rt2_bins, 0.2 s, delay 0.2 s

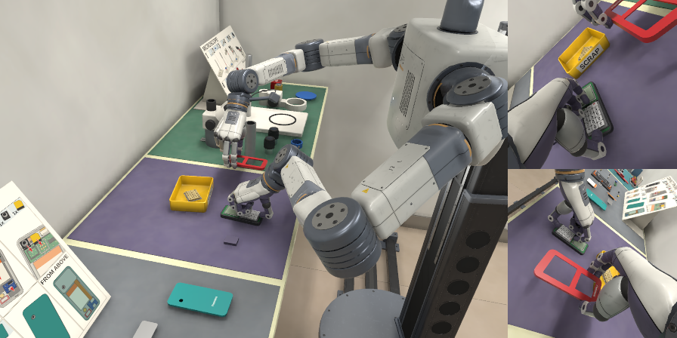R 531 -100 92, 0 0 -100, 25 97 0, 45, tips 14 15 124, 24 75 125, 6 76 126, -10 43 56, -22 41 51. L 476 57 11, 0 -4 -100, -97 25 -1, 31, tips 16 -15 108, 16 -79 109, 6 -44 71, -10 -41 61, -22 -40 55. Base. Camera 435 896 665, 4 -85 -52, -100 -6 2

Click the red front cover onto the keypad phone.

0 129 139 124 128 129 127 175 129 129 128 128 128 128 128 128 128 128 128 128 128 128 128 116 132 145 125 107 127 173 128 128 128 128 128 128 128 128 128 128 128 129 128 128 129 128 128 128
